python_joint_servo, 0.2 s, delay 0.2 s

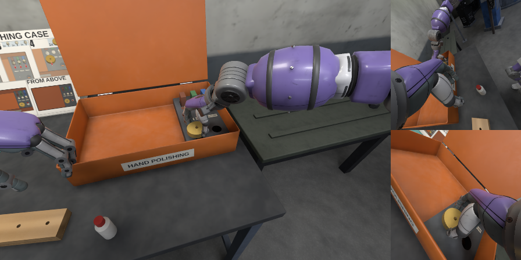R joints 122 42 -107 98 66 -43 40, 590 -108 60, 0 -1 -100, 88 47 -1, 51, tips 16 13 124, 23 79 125, 6 79 125, -10 43 56. L joints 107 77 -62 128 111 -69 -22, 383 187 203, 0 0 -100, -31 95 0, 46, tips 15 -16 125, 24 -78 126, 6 -77 125, -10 -40 66. Torso joints 390. Base. Head -12 44. Camera 180 -17 454, 70 -15 -69, -21 -98 0
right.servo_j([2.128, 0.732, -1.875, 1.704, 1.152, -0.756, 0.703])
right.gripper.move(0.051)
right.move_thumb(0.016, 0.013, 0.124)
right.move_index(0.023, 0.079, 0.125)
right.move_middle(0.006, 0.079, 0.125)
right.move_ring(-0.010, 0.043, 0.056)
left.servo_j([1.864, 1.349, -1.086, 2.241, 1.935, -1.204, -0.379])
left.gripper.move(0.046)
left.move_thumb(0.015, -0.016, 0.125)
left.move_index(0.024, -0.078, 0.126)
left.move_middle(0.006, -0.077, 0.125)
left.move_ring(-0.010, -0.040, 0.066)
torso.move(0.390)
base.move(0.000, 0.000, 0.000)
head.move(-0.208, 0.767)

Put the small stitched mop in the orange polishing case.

right.servo_j([2.116, 0.730, -1.876, 1.699, 1.137, -0.748, 0.709])
right.gripper.move(0.037)
right.move_thumb(0.016, 0.030, 0.122)
right.move_index(0.023, 0.071, 0.124)
right.move_middle(0.006, 0.071, 0.123)
right.move_ring(-0.010, 0.044, 0.056)
left.move_ring(-0.010, -0.040, 0.065)
head.move(-0.207, 0.766)
